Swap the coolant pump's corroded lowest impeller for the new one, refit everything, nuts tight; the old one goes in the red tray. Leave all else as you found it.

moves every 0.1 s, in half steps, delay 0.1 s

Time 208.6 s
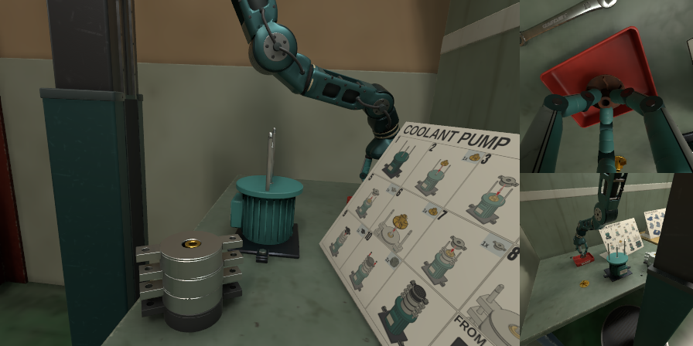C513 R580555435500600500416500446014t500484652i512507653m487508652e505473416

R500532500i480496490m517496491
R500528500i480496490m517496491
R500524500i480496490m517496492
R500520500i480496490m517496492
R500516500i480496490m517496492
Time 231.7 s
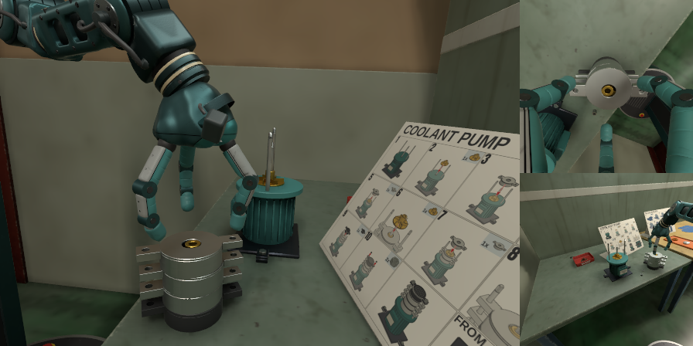C513 R480536339500600500401500512090t500447652i546527652m454527653e408472378

hold
R496516502500502500500
R490532504500506498500
R490542504
R496542502500502500500
R500538500
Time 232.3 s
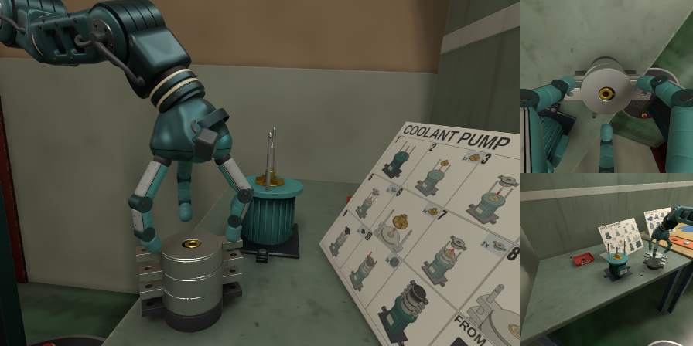C513 R478542340500600500401500514090t500447652i546527652m454527653e407472378

R500532500
R500520500
hold
hold
hold
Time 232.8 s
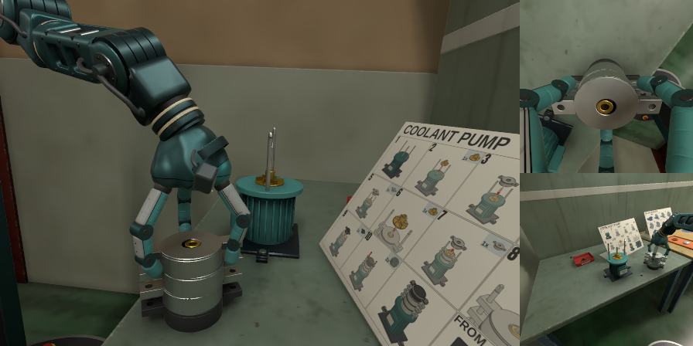C513 R479548340500600500401500514090t500447652i546527652m454527653e408471377

Rt500505500i495497500m504498500
hold
Rt500505500m504498500
Rt500505500i496498500m504498500
Rt500505500i496498500m504497500
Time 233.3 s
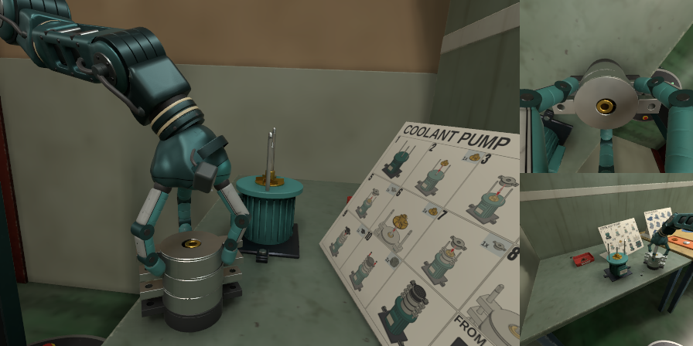C513 R479548340500600500401500514081t500452653i542524652m457525653e408471377

Rt500505500i496498500m504497500
Rt500499500i500500501m504497500
Rt500504499i495497499m505497499
Rt500511498i487492497m513493497
Rt500518496i478487494m520489494
R500488500t500519496i478487494m521488494
R500470500
R504444502500498498500
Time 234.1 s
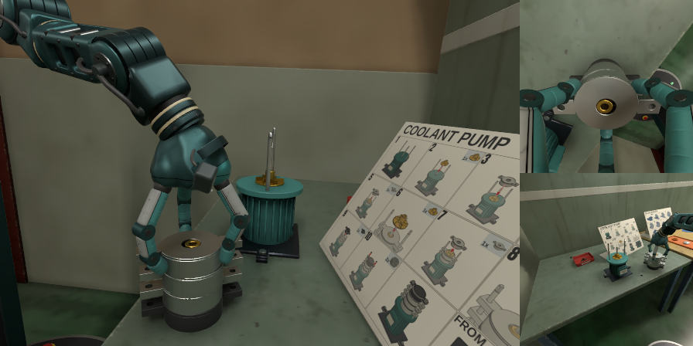C513 R478547340500600500401500514073t500455652i539523652m461522652e408472378

R508418510500494500500
R516398520500488500500
R523384530500482500500
R529384541500476500500
R535386555500468500500
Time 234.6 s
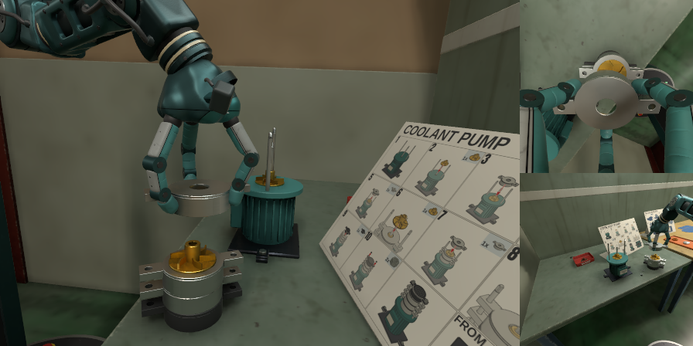C513 R482523345500600500400500504073t500455652i539523652m461522652e409472379

R539406573502460502500
R542430593502450502500
R546458609500444500500
R546480617500440500500
R546492621502440500500
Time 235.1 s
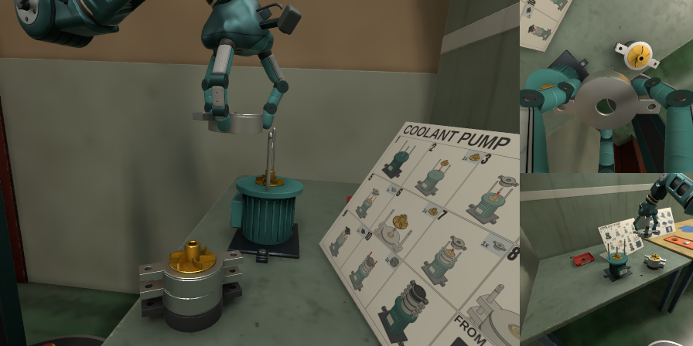C513 R493505367500600499407500463073t500455652i539523652m461522652e419468384

R546496619502440500500
R542496609502444500500
R534496593502452498500
R525496570502464498500
R517498548500476500500
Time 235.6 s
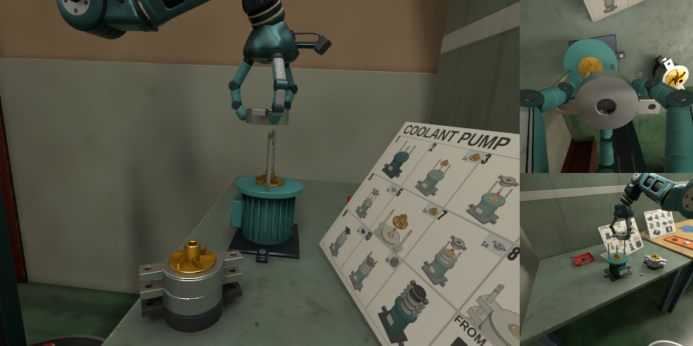C513 R504505395500600500436500423073t500455652i539523652m461522652e429462391

R510498526500486500500
R504496510
hold
hold
hold
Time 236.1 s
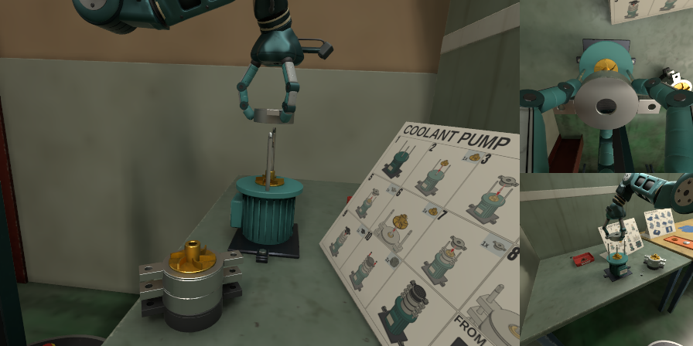C513 R506505400500600500443500418073t500455652i539523652m461522652e431460392

R498498500
hold
R498498500
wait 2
R498512500
R498526500
R496534500i479486494
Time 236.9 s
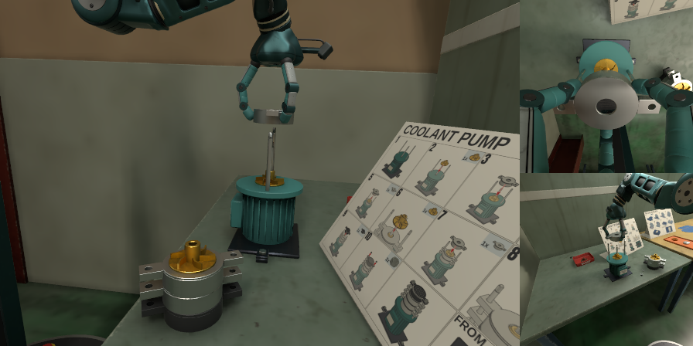C513 R505507400500600500443500418073t500455652i539523652m461522652e430461392

R500530500i479486494
R498526500i479486494
R498516500i479486494
R498510500i479486494
Ri479486493
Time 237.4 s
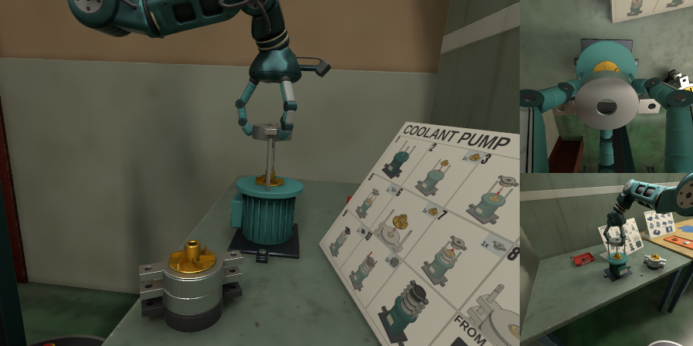C513 R505513400501600501443501418073t500455652i539523652m461522652e430461392

Ri479486493
Ri479486493
R498504498i479486494
R498498498i479486494
R498492498i479486494
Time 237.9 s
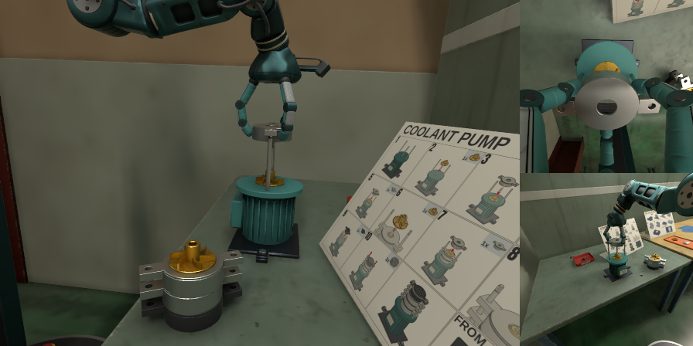C513 R505513400501600501443501418073t500455652i539523652m461522652e430462392

R498486500i479486493
R500482500t500517496i479486493
Ri479486494
Ri479486494
R500496500i479486494
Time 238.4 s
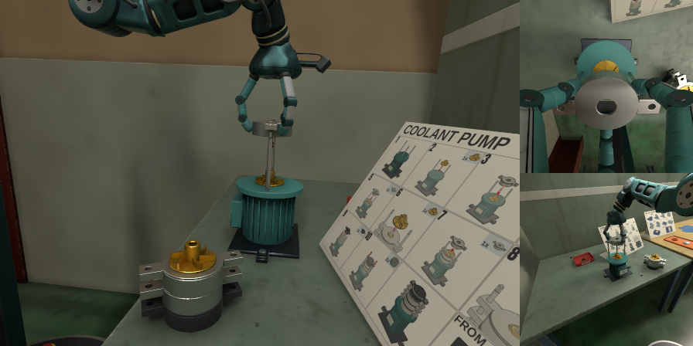C513 R505511400500600500443500418073t500455652i539522652m461522652e430461392

R500496500i479486494
Ri479486494
R500504500i479486494
R502510500500502500500i479486494
R502514500i479486493
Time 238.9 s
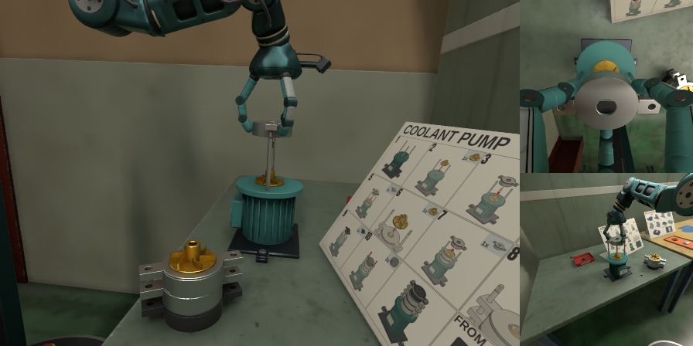C513 R505512400500600500442500418073t500455652i539522652m461522652e430461392

R500512500i479486493
Ri480486494
Ri480486494
Ri480486494
Ri480486494m521487494
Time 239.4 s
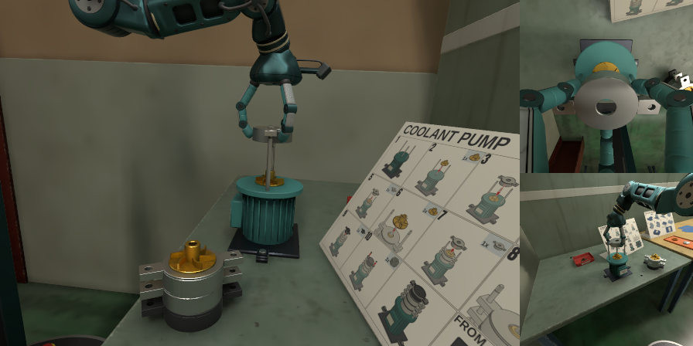C513 R506514400500600500442500419073t500455652i539522652m461522652e430461392

R500498500i480486494m521487494
R500504500i480486494m521487494
R498508500i480486494m521487494
R498508500i480486494m521487494
R498508500i480486494m521487494
Ri480486494m521487494
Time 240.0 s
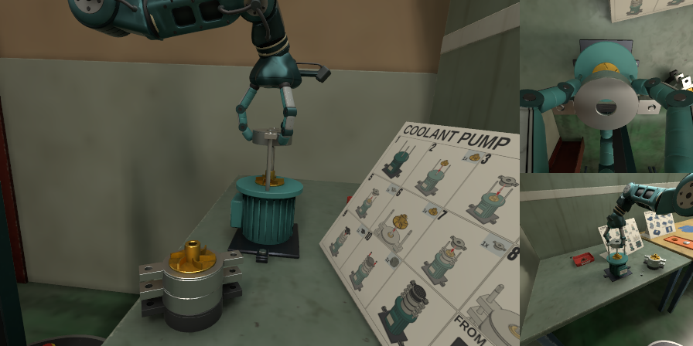C513 R506515400500600500442500419073t500455652i539522652m461522652e430462393

Ri480486494m521487494
Ri480486494m520487494
Ri480486494
Ri480486494
R498498500i480486494m520487494
R498492500i480486494m520487495
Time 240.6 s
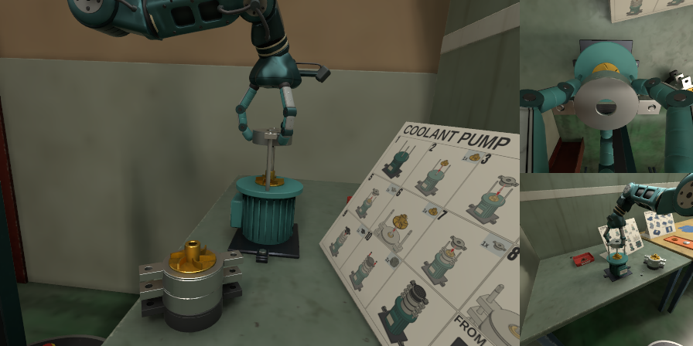C513 R505515400500600500442500419073t500455652i539522652m461522652e430462393

Ri480486494m520487495
R498496500502502500500i480486494m520487495
R498502500i480486494m521487494
R498506500i480486494m520487494
R500506500i480486494m520487494
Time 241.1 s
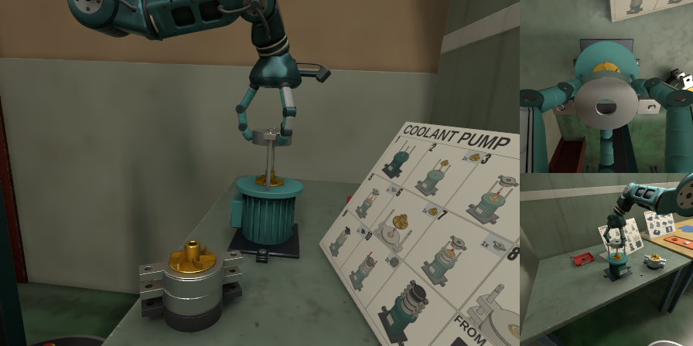C513 R505516400500600501441501419073t500455652i539522652m461522652e430462392

Ri480485494m520487494
Ri480485494m520487495
Ri480485494m520487495
R498500500498500500500i480485494m520487495
R498494500i480485494m520487495
R500488500i480485494m520487495
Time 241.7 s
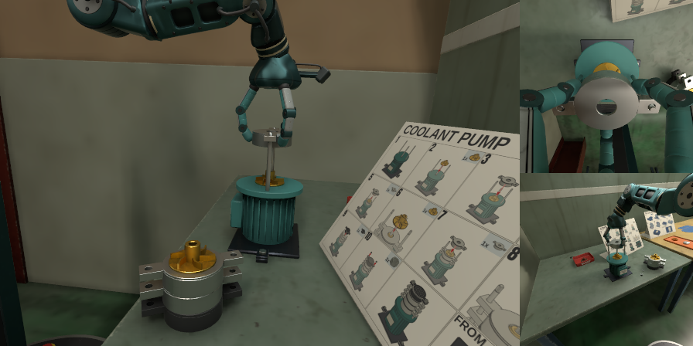C513 R505516400500600501441501419073t500455652i539522652m461522652e429462392

Ri480485493m520487494
R500494502i480485493m520487494
R498502502i480485494m520487494
R500508502i480485494m520487494
R500506500i480485494m520487494
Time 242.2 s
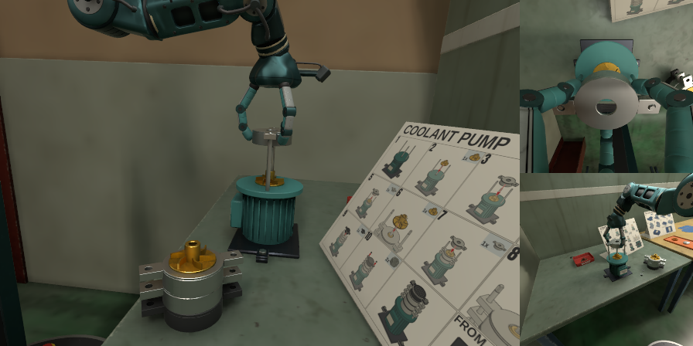C513 R505516400500600501441500419073t500455652i539523652m461522652e430462393

Ri480485493m520487494
Ri480485493m520487494
Ri480485493m520487494
Ri480485493m520487494
Ri480485493m520487494
Ri480485494m520487494
R500496500i480485494m520487494
Ri480485494m520487494
Ri480485494m520487494
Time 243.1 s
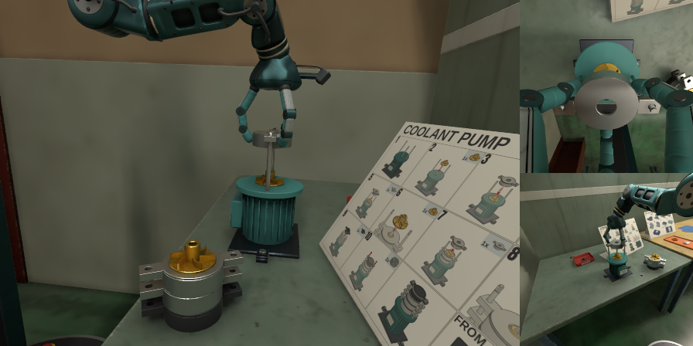C513 R506516400500600500441500419073t500455652i539522652m461522652e430462393

Ri480485494m520487494
R500496500500502500500i480485494m520487494
R500504500i480485494m520487494
R500518500i480485494m520487494
R498532500i480485494m520487494
R498540500i480485494m520487494
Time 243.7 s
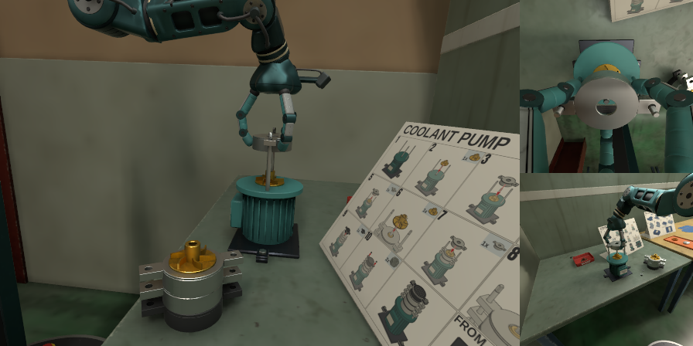C513 R506520400500600500440500420073t500455652i539522652m461522652e430462393

R500546500i480485494m520487494
R500548500i480485494m520486494
R500544500i480485494m520486494
R500538500i480485494m520486494
R500528500i480485494m520486494
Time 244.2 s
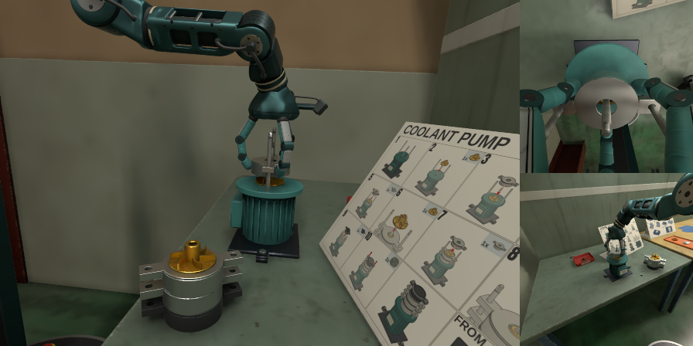C513 R506533400499600500440500420073t500455652i539522652m461522652e431460392

R498520500i480484494m520486494
R498512500i480484494m520486494
R500504500i480484494m520486494
Ri480484494m520486494
Ri480484494m520486494
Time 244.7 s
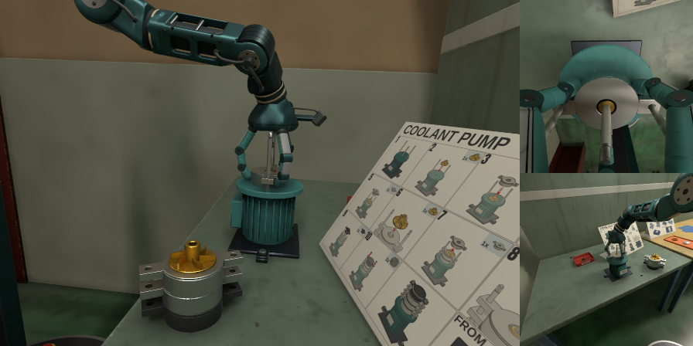C513 R506536400500600500440500420073t500455652i539523652m461522652e432460392

Ri480484494m520486494
Rt500509499i490492498m510493498
Rt500499500i499500500m500500501
R500498500i501500500m499500500
Rt500499500i501501500m499501500
Rt500499500i502501500m499501500
Rt500498500i502501500m498501500
Rt500493500i505503500m494503500
Rt500494500
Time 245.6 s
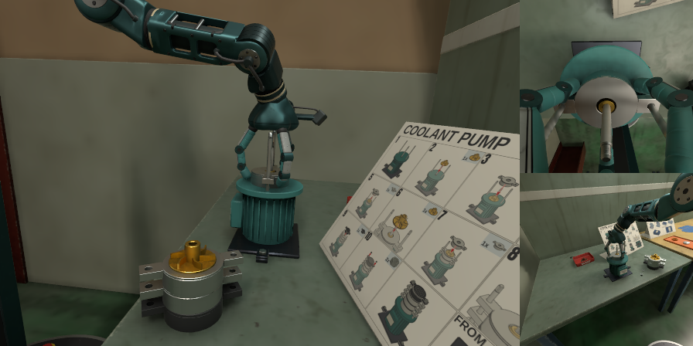C513 R506536400500600500440500420080t500452652i542524652m458524653e432459392

Rt500496500m496502499
hold
hold
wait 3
R500492500
R500476500
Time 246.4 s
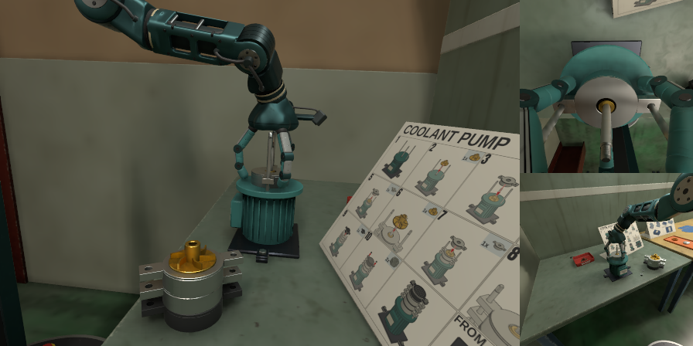C513 R506536400500600500440500420090t500447652i546526652m454527652e432460392

R500458500
R498440500
R498428500
R500420500
R500420500
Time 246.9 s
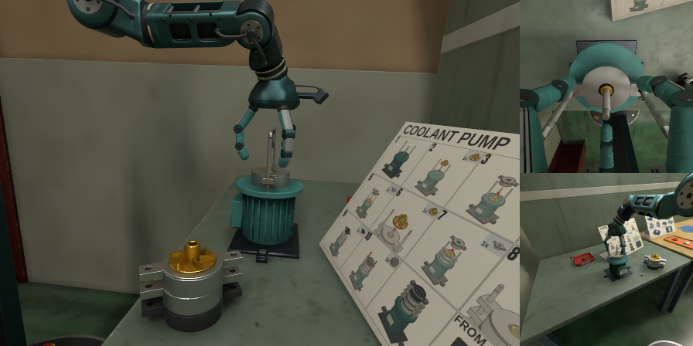C513 R506521400500600501440501420090t500447652i546526652m454527652e429462393

R500424500
R500438500
R500454500
R500472500
hold
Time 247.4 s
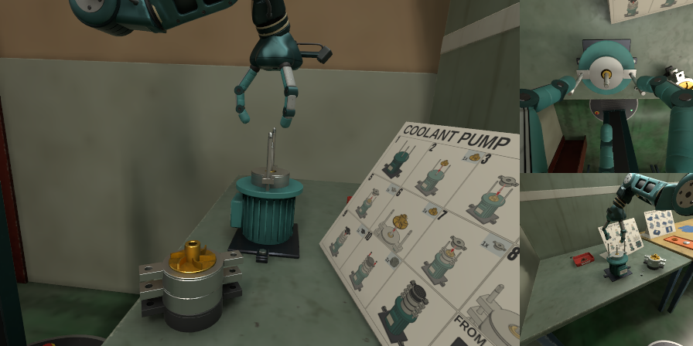C513 R505505400500600500440500420090t500447652i546526652m454527652e431461392

hold
hold
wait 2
R502502500
hold
hold
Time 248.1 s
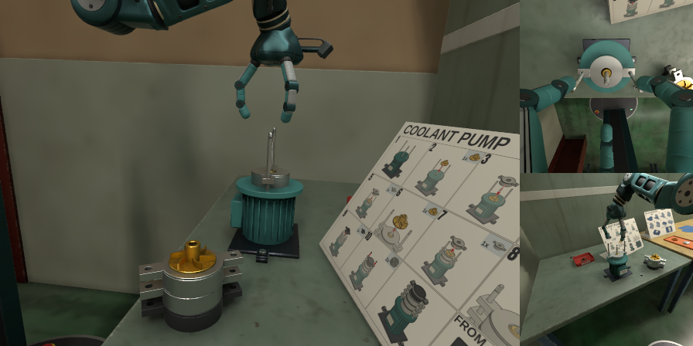C513 R506505400500600500440500420090t500447652i546526652m454527652e431460392

hold
R494500484500508500500t500506500i495497500m505497500
R489500466500516500500t500511500i490494500m510494500
R481500440500528498500t500512500i490494500m511494500
R475500420500540500500t500512500i490494500m510494500
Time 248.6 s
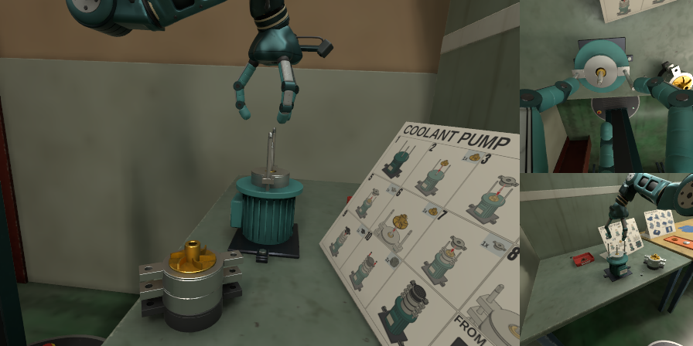C513 R504505393500600500432501427072t500456652i538522652m461522652e428463390

R468500399500550500500t500512500i490494500m510494500
R466502387498554500500t500512500i490494500m510494500
R462514383498558500500t500512500i490494500m510494500
R460528385500558500500t500505500i494497500m509495500
R458546393500554500500t500505500i496497500m504498500
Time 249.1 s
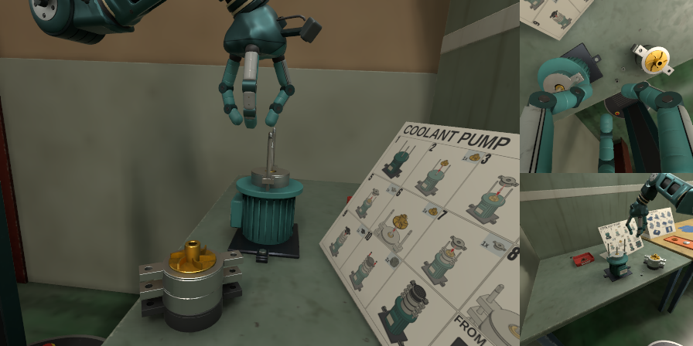C513 R494508365501600501405501468040t500473652i525514652m475514652e418468382

R458562403498550500500i497498500m504498500
R457580417498544502500t500506498i493496497m506497498
R459588429498540500500t500501500i498499500m501499500
R465584443498534500500t500505498i494497498m505497498
R471574455498526500500t500498501i502501501m498501501
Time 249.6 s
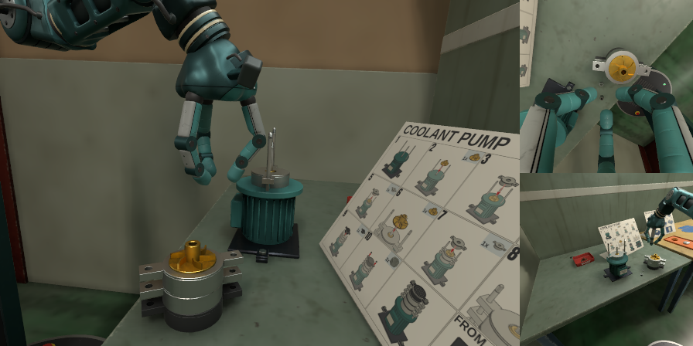C513 R483527344500600501400500507030t500477652i520512652m480512651e409471379

R481552468498518500500
R486534480498512500500
R492516490
R498506498
hold
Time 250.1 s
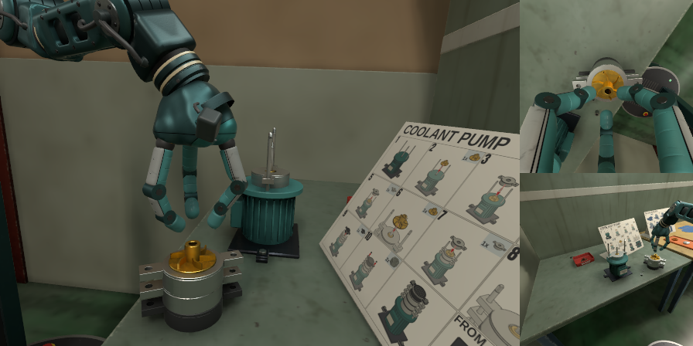C513 R480536339500600500401500517033t500475652i521512652m478512652e408472378

hold
R496512504
R494526506
R492536506502500500500
R496536504
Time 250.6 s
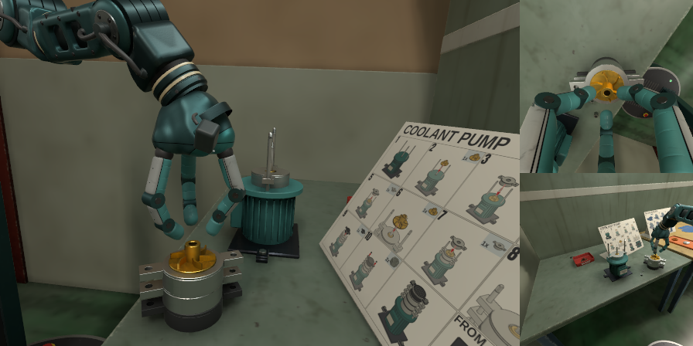C513 R479540340500600500401500517033t500475652i521512652m478512652e407472378

R498532502
R500524502
R500514500
hold
hold
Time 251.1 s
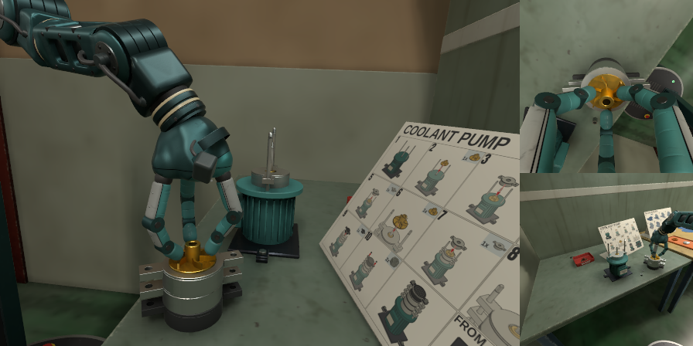C513 R479545340500600500401500517033t500475652i521512652m478512652e408472378

hold
Rt500505500i497498500m504498500
hold
Rt500505500
Rt500505500i497498500m504498500
Rt500505500i497498500m504498500
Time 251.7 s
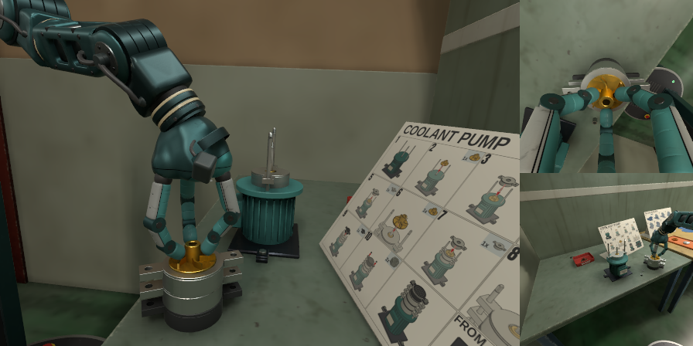C513 R479545340500600500401500517024t500481652i518511652m482510652e408472378

Rt500505500m504498500
Rt500500499i497498500m504498500
Rt500499500i497498501m504498500
Ri497498501m499500500
Rt500503499i498499498m503498498
Rt500508497i492495495m510494495
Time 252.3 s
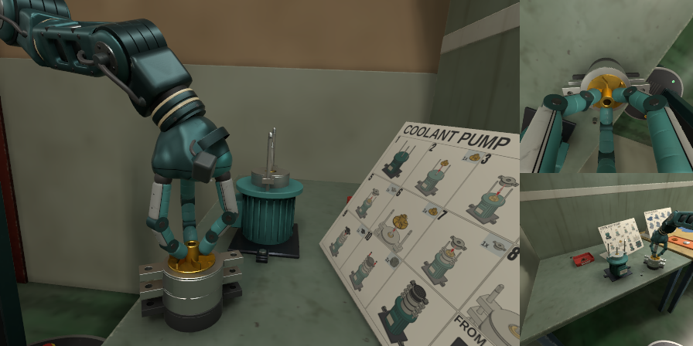C513 R479545340500600500401500517018t500483653i515509653m485509653e408472378

Rt500510495i489494493m512493493
R502490500t500509496
R502472502m511494494
R506446508500496500500
R512422518500490500500
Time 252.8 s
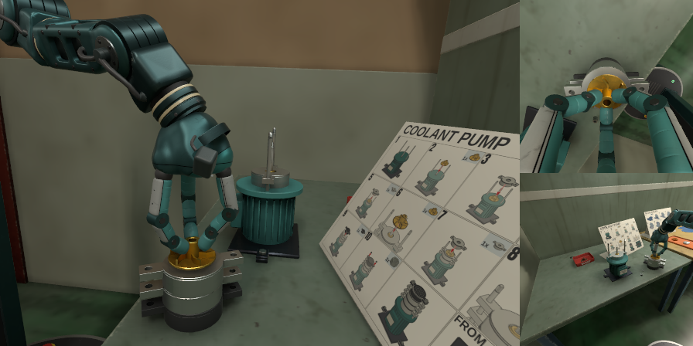C513 R479542340500600500401500517015t500485652i514508652m487508652e407472379

R518402524500484500500t500509496i489493494m512493494
R521390530500480500500t500510495i487493493m514493493
R527386540500476500500t500512494i486492492m515492491
R531390553500470502500m515492491
R537408573500460502500m515492491
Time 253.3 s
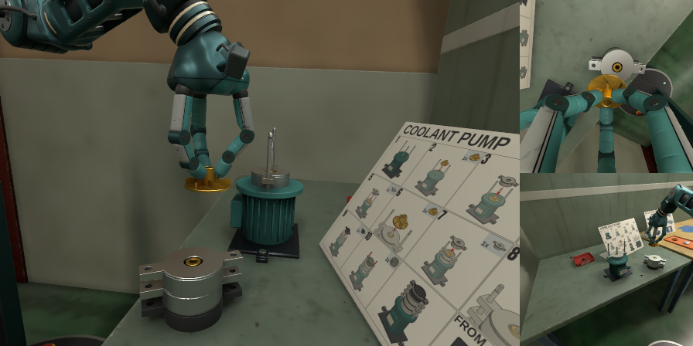C513 R485515348501600500400501499014t500485652i514508652m487508652e411471380

R542432593502450500500m515492491
R544460607502442500500
R544480615500438502500
R544492617500438500500
R544498615502440500500
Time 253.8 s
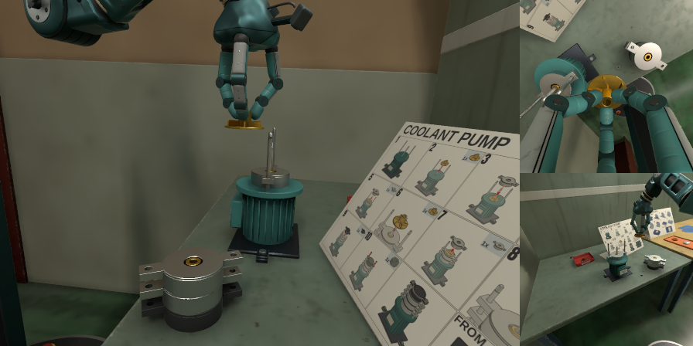C513 R496503374500600499412500452014t500485652i514508652m487507652e422466385

R540500605502446500500
R534498591502454500500
R525498570502464500500
R517498546502474498500m516493491
R510498526500486498500m516493491
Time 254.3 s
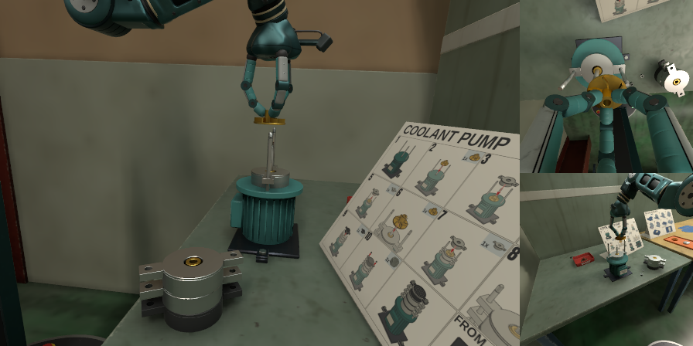C513 R505503398500600500439500420014t500485652i514508652m487507652e431461392

Rm516493491
Rm516493491
R498500498502500500500m516493491
Rm516493491
R500500500m516493491
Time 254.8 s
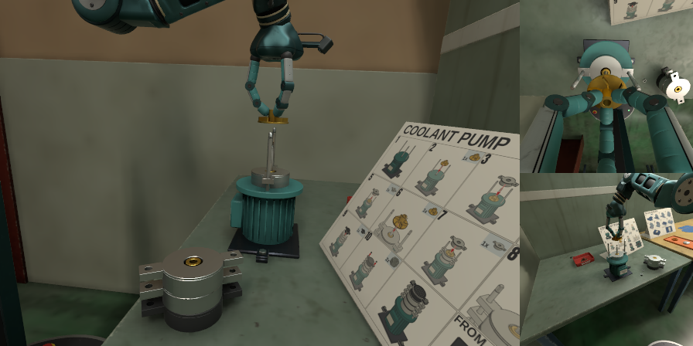C513 R505503400501600500443501418014t500485652i514508652m487507652e431460392

Rm516493491
R500508500m516493491
R498524500502500498500m516493491
R498536500i487492493m516493491
R500540500502500498500m516493491
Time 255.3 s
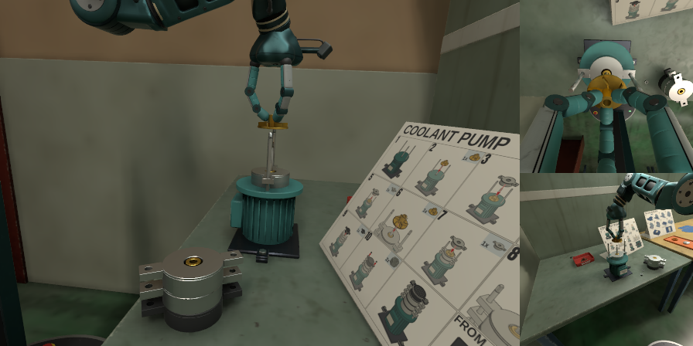C513 R505507400501600501443502418014t500485652i514508652m487507652e430461392

R500536500502500498500m516493491
R500528500m516493491
R500516500m516493491
Rm516493491
Rm516494491
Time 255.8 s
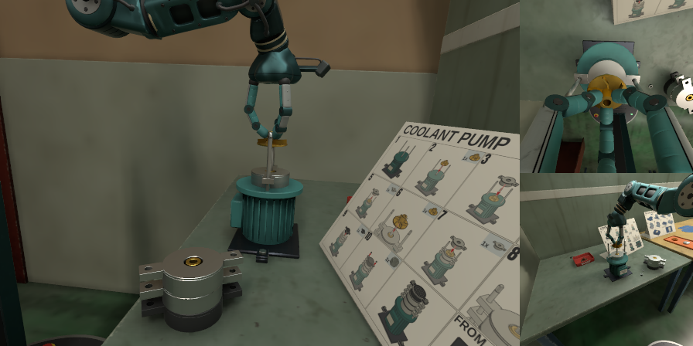C513 R506514400502600502443503418014t500485652i514508652m487507652e429462392

Rm516494491
Rm516494491
R500506500m516494491
R500518500m516494491
R498532500m517494491
R498542500t501512494m516494491
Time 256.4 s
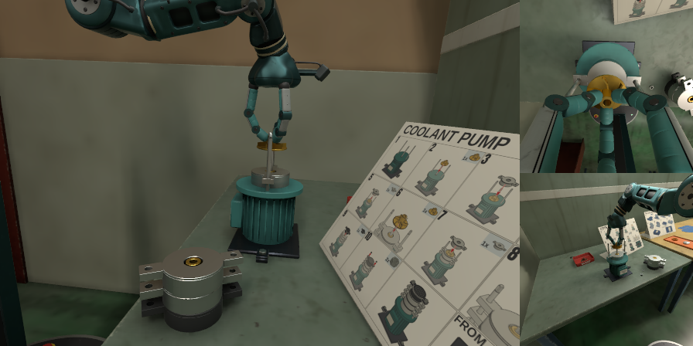C513 R505517400502600502443503418014t500485652i514508652m487507652e429462392

R500542500t501512494m516494491
R500538498t501512494m516494491
R498530498t501512494m516494491
R498520498t501512494m517494491
R498514500m517494491
